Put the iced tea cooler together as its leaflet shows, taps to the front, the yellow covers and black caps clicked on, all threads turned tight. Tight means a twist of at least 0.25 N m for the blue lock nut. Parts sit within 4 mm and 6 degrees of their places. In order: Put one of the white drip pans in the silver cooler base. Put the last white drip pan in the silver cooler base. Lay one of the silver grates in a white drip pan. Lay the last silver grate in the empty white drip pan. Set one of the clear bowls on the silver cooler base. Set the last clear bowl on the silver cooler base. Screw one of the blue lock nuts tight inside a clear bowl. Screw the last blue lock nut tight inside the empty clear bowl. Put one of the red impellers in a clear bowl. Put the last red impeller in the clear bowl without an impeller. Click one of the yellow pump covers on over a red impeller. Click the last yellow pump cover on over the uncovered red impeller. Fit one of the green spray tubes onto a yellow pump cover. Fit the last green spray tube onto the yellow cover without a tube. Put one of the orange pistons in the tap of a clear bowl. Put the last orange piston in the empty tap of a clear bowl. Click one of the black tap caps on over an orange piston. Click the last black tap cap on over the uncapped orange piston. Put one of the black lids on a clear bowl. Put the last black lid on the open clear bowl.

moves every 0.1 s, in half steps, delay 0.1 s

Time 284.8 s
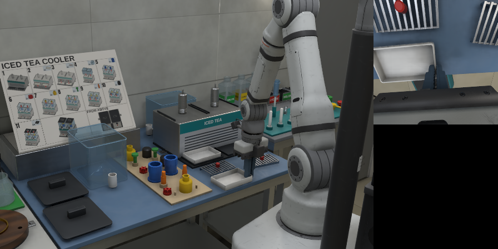C520 R555670583500600500581500559003e569528543

hold
R500500500500500500497
hold
hold
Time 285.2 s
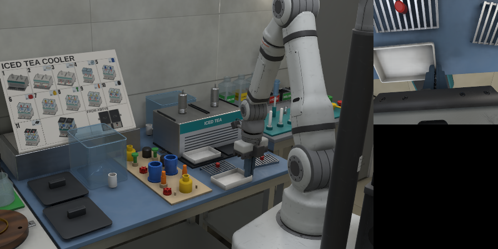C520 R555669583500600500581500559002e569528543

R500480500500500500505
R500460502
R503442520
R508436541
R511434571
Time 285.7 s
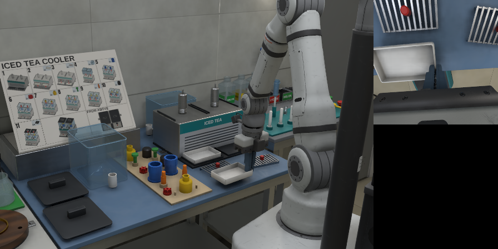C520 R555663584500600500581500559002e571525538

R516436591
R518444607
R519450614500502500500
R518456617
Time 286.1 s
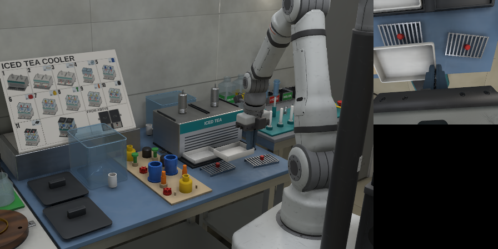C520 R558650601500600499581501559002e574525538

R518462617
R518470619
R520476618
R518490608502502500500
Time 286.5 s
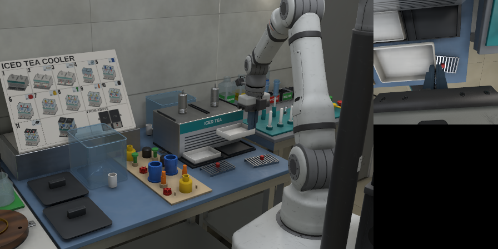C520 R561643625499600499581501558002e575530550

R514504591
R509522559
R505530534
R501524510500500500500
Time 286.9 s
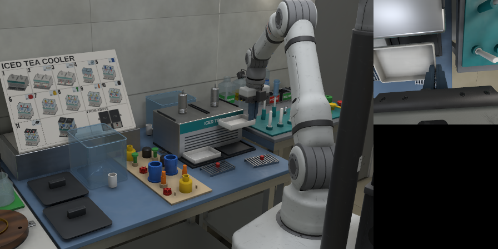C520 R564643643500600499582501558002e575538563

hold
hold
R500498500
hold
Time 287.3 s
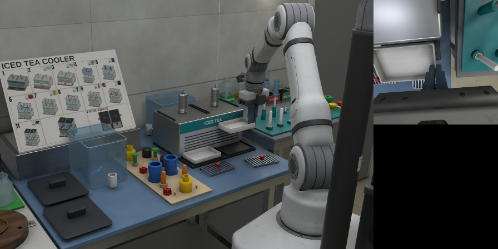C520 R564646645500600499582501558002e575540565

R498512502
R495534507
R493558507
R497570505
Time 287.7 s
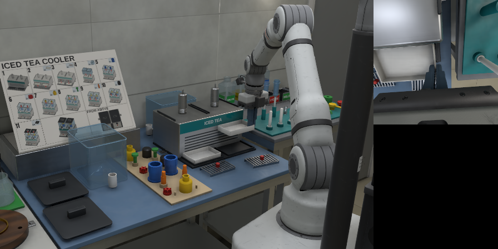C520 R563651645500600499582501558002e575541567

R500566500
R500556500502500502500
R500544500
R500532500
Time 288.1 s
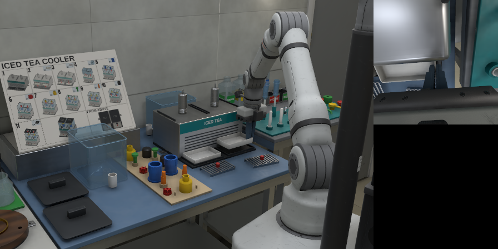C520 R563663646499600500582501558002e574546572

R500522500
R500516500
R500510500
hold
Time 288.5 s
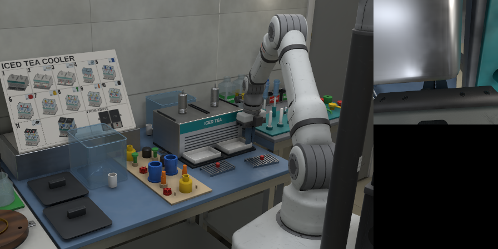C520 R563668646499600500582501558002e574549575

hold
R500502500500500500511
hold
hold
hold
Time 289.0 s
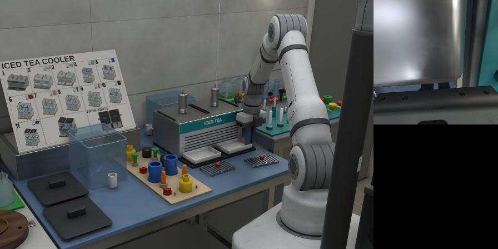C520 R563668646499600500582501558012e573549575

R502498500
R502480500
R501458496500500500513
R505446479502504502500
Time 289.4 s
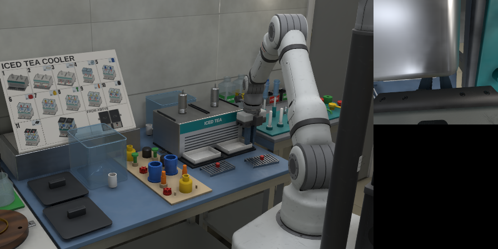C520 R563666646499600500582501558013e574548574

R512450456507508503500
R519458426511512506500
R524466405516516510500
R527482397516518510500
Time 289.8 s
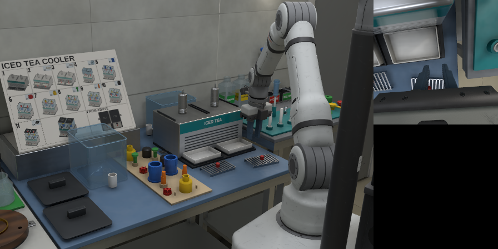C520 R566656635496600506585500553026e576539564

R524496401515516508500
R519512424511512506500
R513522452507508505500
R507520479502504502500
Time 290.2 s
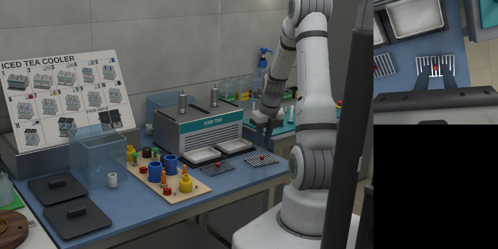C520 R570656618492598516590500543026e580529547

hold
hold
R500498500
hold
R500508500
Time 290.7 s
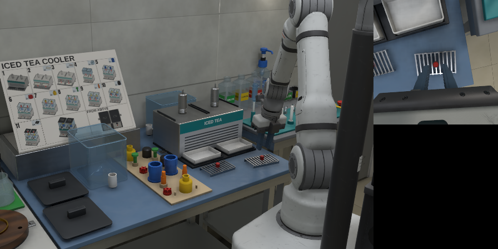C520 R571658616492598517591500542026e580528547

R498524500
R498536500
R498538500
R500532500
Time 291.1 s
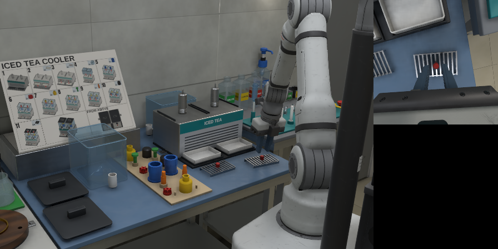C520 R571662616492598517591500542026e580530550

R500528500
R500518500
hold
hold
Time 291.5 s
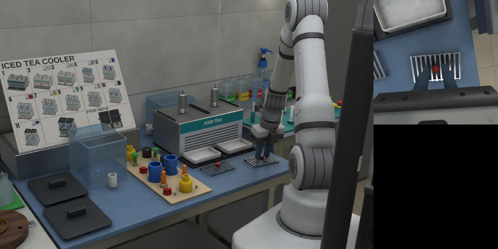C520 R571667616492598517591500542026e579532554

hold
R500500500500502500495
hold
R500500500500500500500
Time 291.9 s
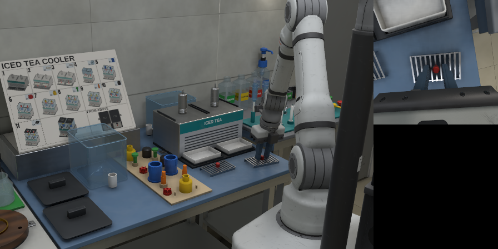C520 R571668616492598517591500542022e579532554

R500500500500500500495
hold
R500500500500500500495
hold
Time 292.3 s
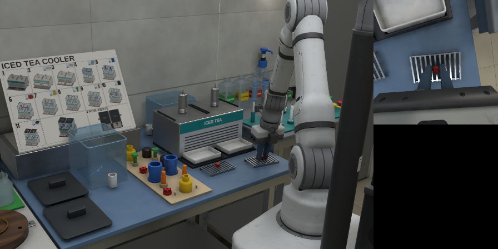C520 R571668616492598517591500542014e579532554

R500498500500500500496
hold
R500498500500500500496
R500500500500500500504
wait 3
R500476500
R497452505500498500500
R483428521500496500500
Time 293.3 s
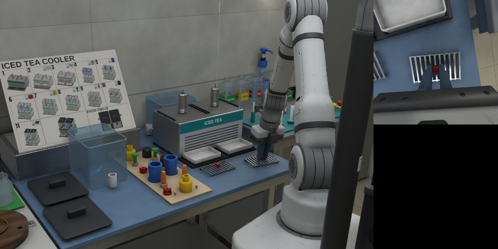C520 R571667616492598517591500542013e579532553

R464422540500492500500
R441424567500486500500
R426436584500484500500
R421458591500482500500
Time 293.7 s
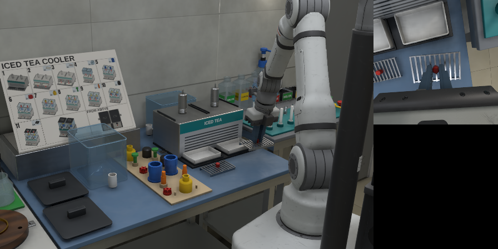C520 R564652624491598516588500547013e578529548

R425478582500484502500
R448504558502488502500
R471522535502494502500
R488522514
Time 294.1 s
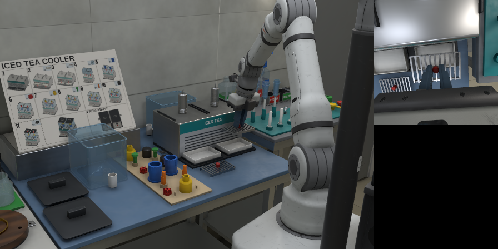C520 R550647640489598515583501556013e572534556

R497508505500498500500
hold
R502498498500500500500
hold
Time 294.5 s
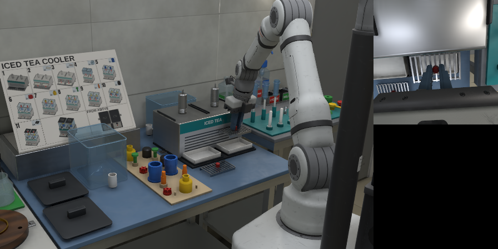C520 R548650641489598515582500557013e571536559

R502512500
R502536500
R502556500
R500558500
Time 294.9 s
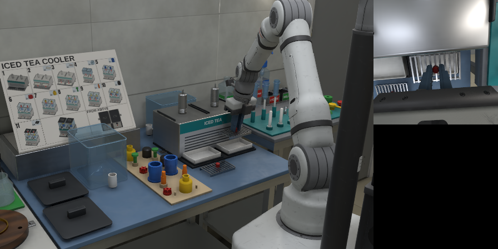C520 R549653641489598515582500557013e571537560

R500546500
R500534498
R500524500
R500518500
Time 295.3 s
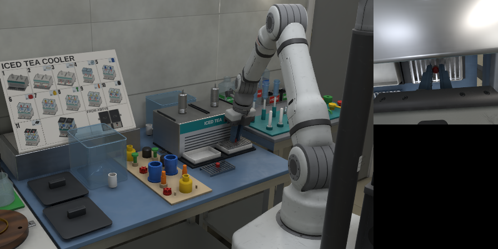C520 R549662641489598515582500557013e570541565

R500512500
hold
hold
R500502500500500500510
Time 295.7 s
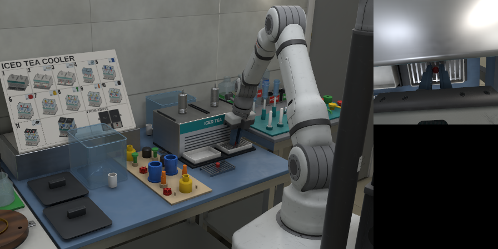C520 R549665641489598515582500557013e569542567

hold
hold
hold
R500496500
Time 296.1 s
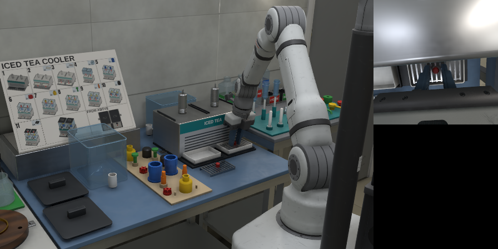C520 R548665641489598515582500557023e569542567

R500476498
R499454496500502500503
R493442479
R482448460500500500500
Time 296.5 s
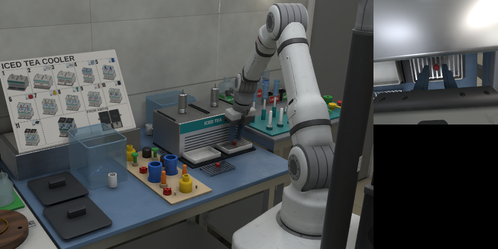C520 R548659641489598516583500556026e570540564

R467460430
R457470405
R451484390
R449496386
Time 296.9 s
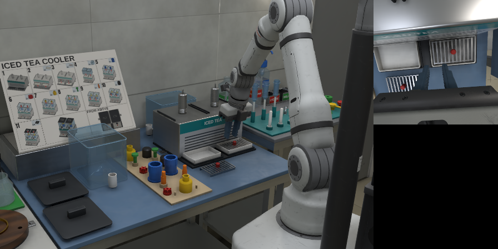C520 R542652626489598516583500556026e569532552

R451510390
R455518400498498500500
R466528422
R476532449
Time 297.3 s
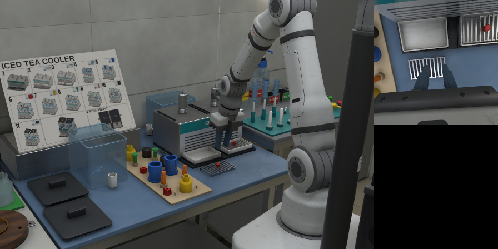C520 R532654605489598515582500557026e566527540

R488522473
hold
hold
R500500502
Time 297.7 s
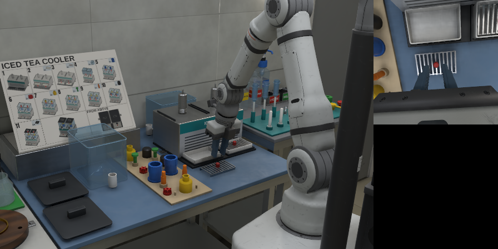C520 R530658600489598515582500557026e564527539

hold
hold
R500516500
R500532498
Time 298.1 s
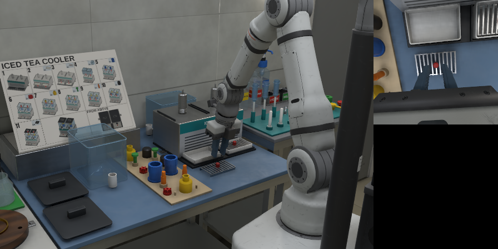C520 R530658600489598515582500557026e564527539

R500540498
R500536500
R502530500
R500524500
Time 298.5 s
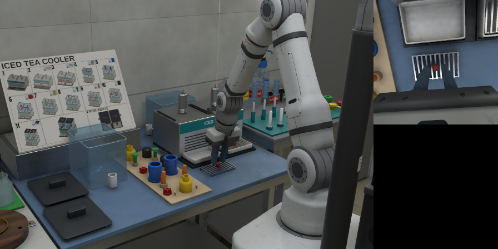C520 R530665600489598515582500557026e562530544

R500512498
hold
R500500500
hold
hold
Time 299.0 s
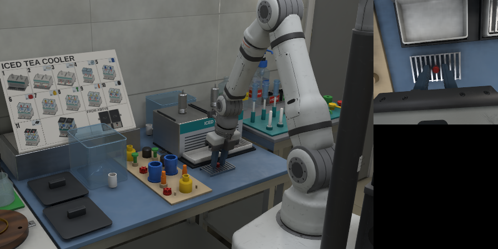C520 R530668600489598515582500557026e560531546

R502498500500500500495
hold
R500500500
R500500500500500500495
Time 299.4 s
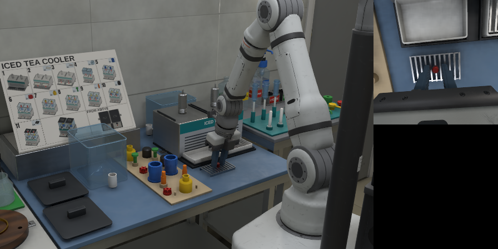C520 R530667600489598515582500557021e561531546

hold
R500500500500500500495
hold
R500500500500500500496
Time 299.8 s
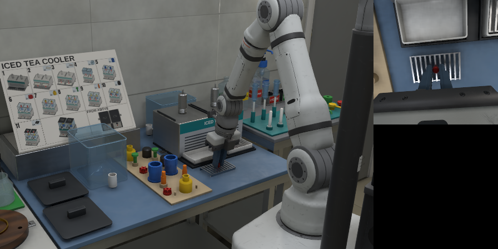C520 R530668600489598515582500557014e560531546

hold
R500500500500500500496
R500500500500500500504
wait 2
R500482500
R498460502
R490438516
R479430534
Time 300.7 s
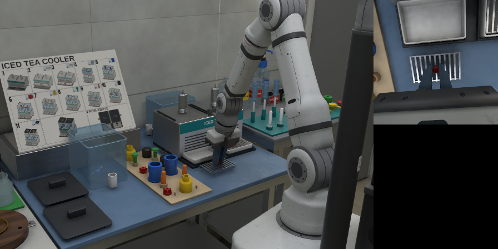C520 R530664600489598515582500557013e562530544

R462428558
R452430572
R452448572
R459470563
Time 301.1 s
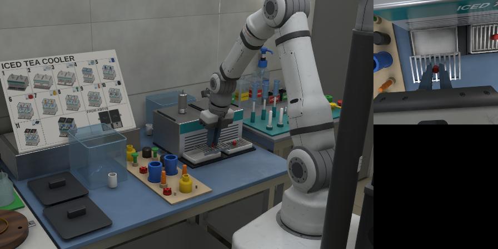C520 R524650610489598515582500557013e563528541

R472500543
R483518525
R493518509
R499506504502500502500
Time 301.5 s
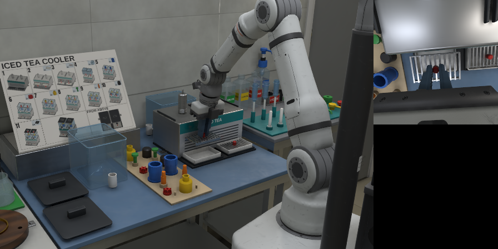C520 R517649619489598515582500557013e559532547

hold
hold
hold
R502524500
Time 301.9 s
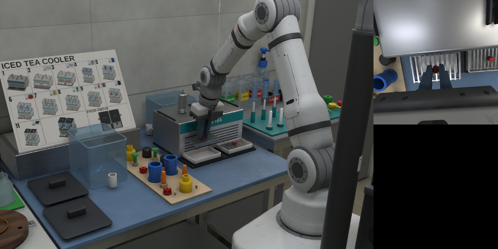C520 R517650620489598516582500557013e559532548

R502548498498500500500
R502562498
R502552500
R502540500
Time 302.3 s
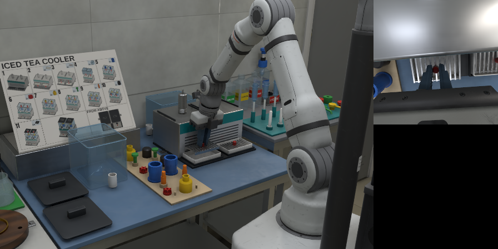C520 R517659619489598514582501557013e557535552

R500530500
R500520500
R500514498
hold
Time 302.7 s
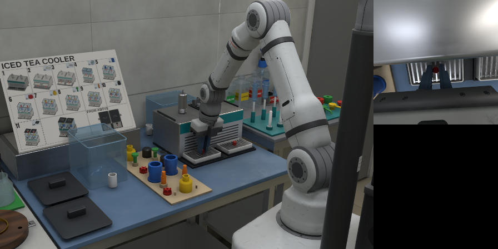C520 R518664619489598515582501557013e555538555

hold
R500502500500500500510
hold
hold
hold
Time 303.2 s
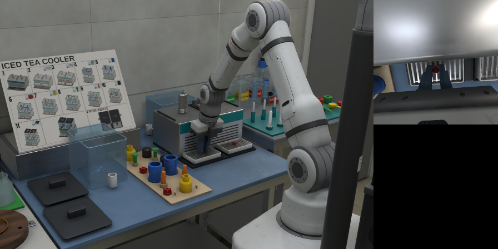C520 R518665619489598515582501557018e555538556

R500494500
R500472500
R500444500500500500495
R500410500
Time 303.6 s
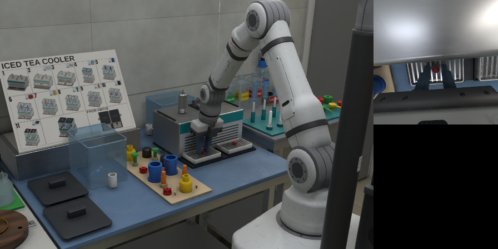C520 R518663619489598515582501557023e555537555

R500390500
R492392501
R478406503502500502500
R447424510505500503500
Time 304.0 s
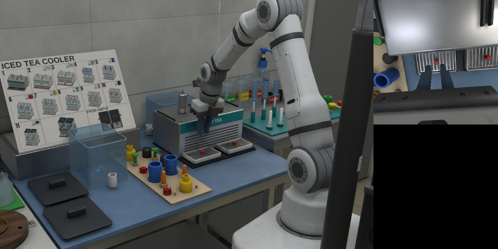C520 R517644619488598515582501557018e560530545

R416432519507500505500
R394444532509500505500
R385452546511500506500
R388460561513500508500
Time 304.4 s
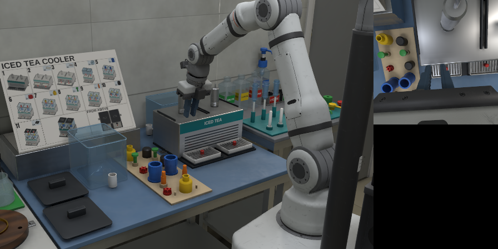C520 R502630623486597519582501557018e557530543

R394464575514500510500
R407472593514500512500
R419476607514500512500
R439484618516500510500
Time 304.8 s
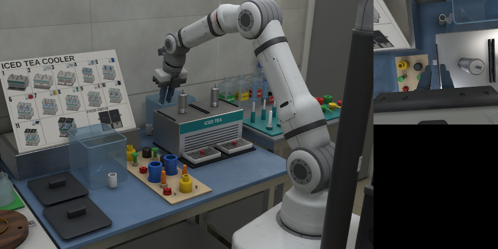C520 R481622637480594527582500557018e547538551

R457490628516500510500
R475496631514500510500
R489504627511500508500
R497512604511500506500
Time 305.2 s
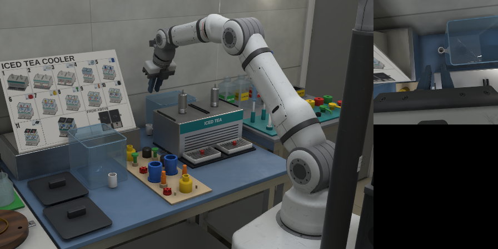C520 R471620661475590536582501557018e540552565

R501518573509500505500
R504512538
R502506516
hold
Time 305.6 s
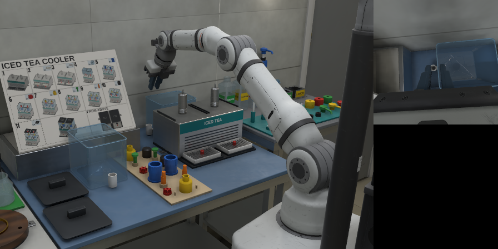C520 R470623677472587540582500557018e537565575

hold
hold
R501520504
R499542506
R497562509
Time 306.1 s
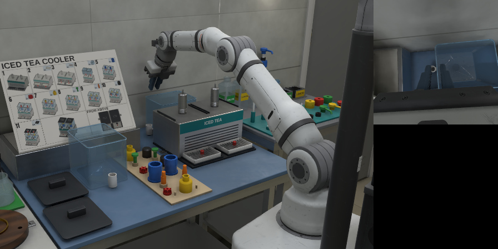C520 R470624677471587541582500557018e537565576

R497564507
R500562502
R500554500
R500542500
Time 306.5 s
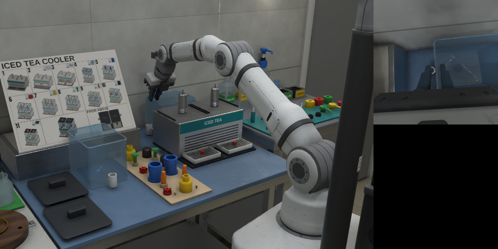C520 R470637679472587540582500557018e536569578

R500532500
R502518500
hold
hold
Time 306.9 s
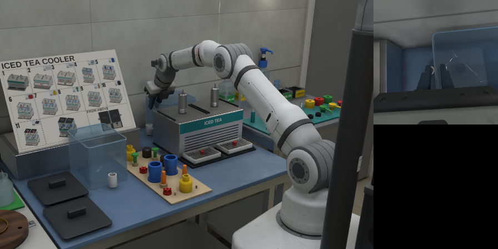C520 R470644679472587540582500557018e536571578

hold
hold
R500498500500500500482
hold
hold
